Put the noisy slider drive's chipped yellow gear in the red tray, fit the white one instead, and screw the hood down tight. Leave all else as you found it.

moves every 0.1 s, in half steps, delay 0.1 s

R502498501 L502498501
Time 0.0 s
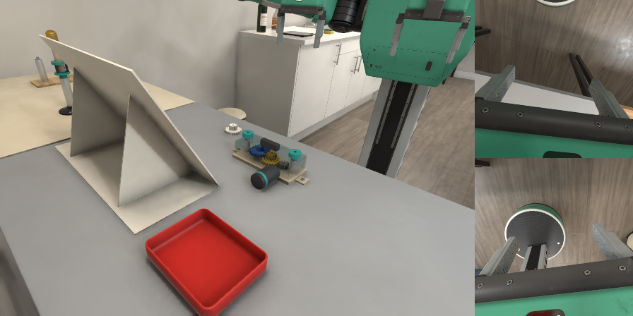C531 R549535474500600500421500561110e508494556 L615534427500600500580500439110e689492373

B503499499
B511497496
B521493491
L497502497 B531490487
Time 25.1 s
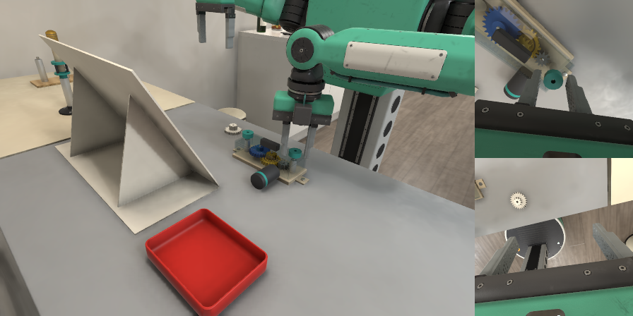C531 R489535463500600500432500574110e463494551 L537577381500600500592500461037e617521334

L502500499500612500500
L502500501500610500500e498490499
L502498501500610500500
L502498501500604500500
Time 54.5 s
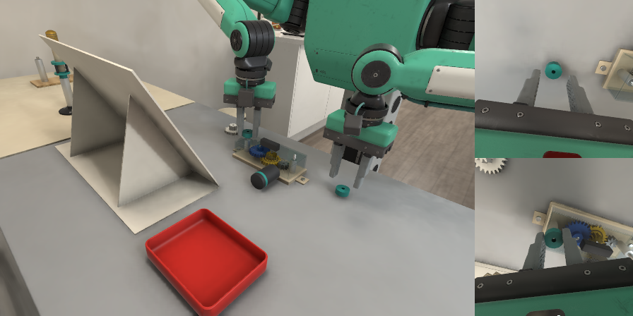C531 R512578406500600500600500494025e471486481 L561582365499600500427499568040e647525332

R501496504500388500500e493520502
R501494504500388500500
R501494504500390500500
R501494504500390500500e493516504
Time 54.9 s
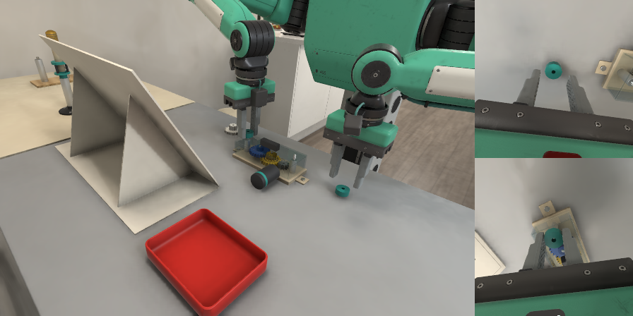C531 R512578406500600500571500571025e469490482 L561582365499600501427499568040e647526332

R501494504500388500500
R501494504500386500500
R501494504500388500500e495514503
R501494504500388500500
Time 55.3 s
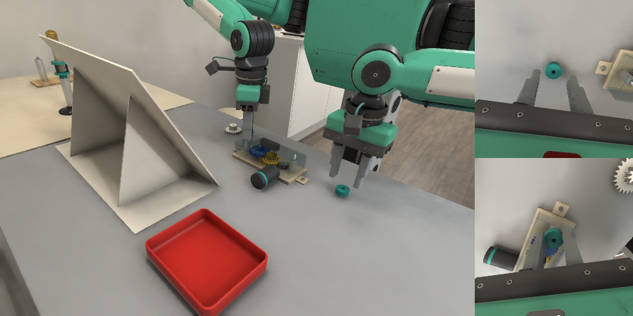C531 R512578406500600500494500600025e468493482 L561582365499600500427499568040e647525332

R501492504500390500500
R501492504500390500500e498512499
R501492504500388500500e498508501
R501492504500388500500e498510501
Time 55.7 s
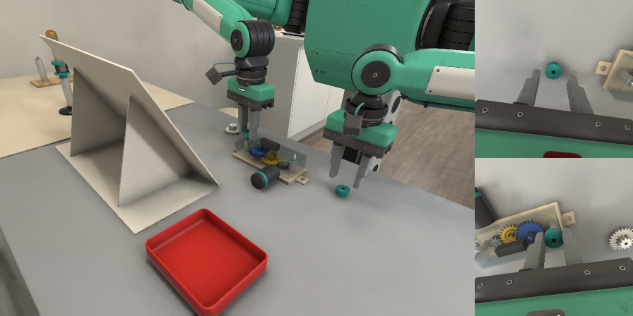C531 R512578406500600500421500561025e467496483 L561582365499600500427499568040e647525332

R501492504500390500500e498512499
R501492504500388500500e498512499
R501490504499396502500e498510501
R501490504499434502500e498508501
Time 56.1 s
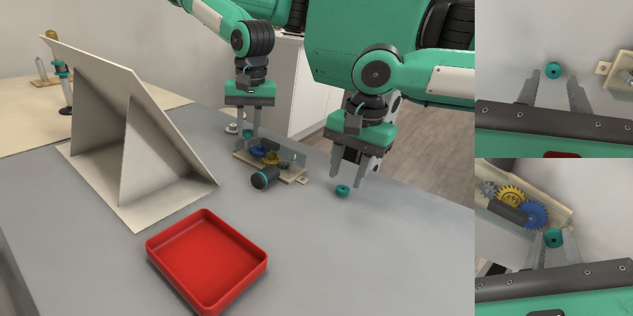C531 R512578406500600500401500485025e466499483 L561582365499600500427499568040e647525332

hold
hold
R501492504500500500500
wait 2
R501492504500502500512
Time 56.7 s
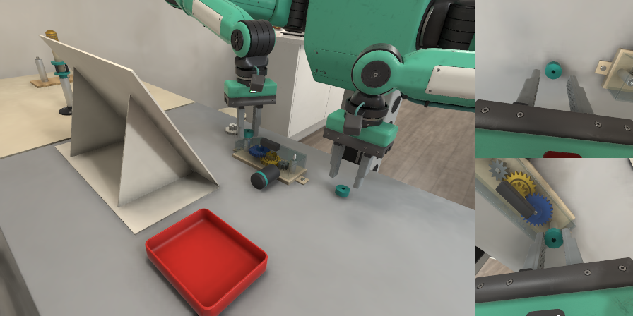C531 R512578406500600500403500474025e466499483 L561582365499600500427499568040e647525332

hold
hold
hold
R500498500500508500500
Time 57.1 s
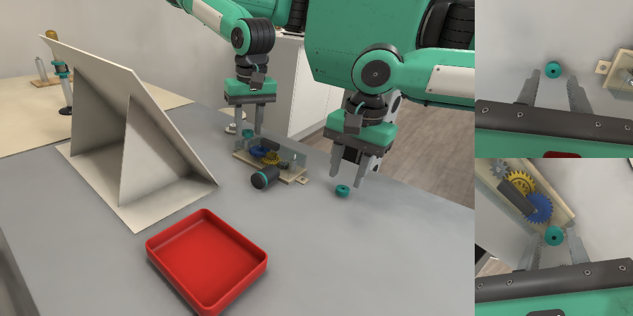C531 R512577407500600500403500475037e466499483 L561582365499600500427499568040e647525332

R500498500500546500500
R501498502500588500500e503490497
R501500502500608500500
R501500502500612500500
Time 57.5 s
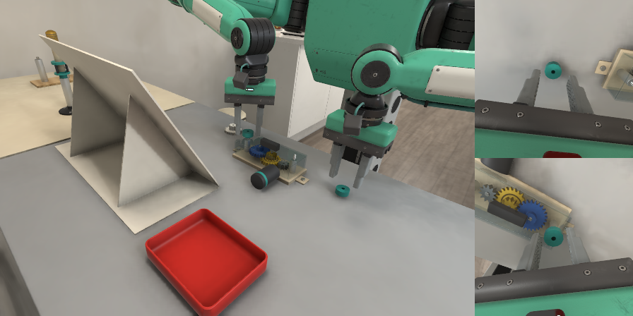C531 R512577406500600501404499529037e467497483 L561582365499600500427499568040e647525332

R499498502498612499500e506488495
R499498502498612499500
R501498504500612500500
R501498502500610500500e506486494
